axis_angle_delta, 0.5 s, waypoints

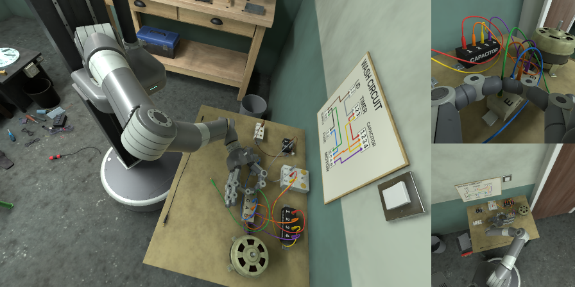R 696 131 62, 92 -32 -22, -32 -95 6, 0, tips 0 -13 159, 30 109 168, 0 7 160, -30 109 168. Base. Camera 706 -200 760, -31 45 -84, 71 70 11

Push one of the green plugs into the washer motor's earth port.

position: -0.4 0.0 -1.9; rotation: 0.04 1.00 -0.07 1.3; gripper: 0.0; thumb: 0.0 1.1 -0.6; index: 0.0 -0.2 0.2; middle: 0.0 -1.5 -0.9; ring: 0.0 -0.2 0.1
base: 0.0 0.0 0.0
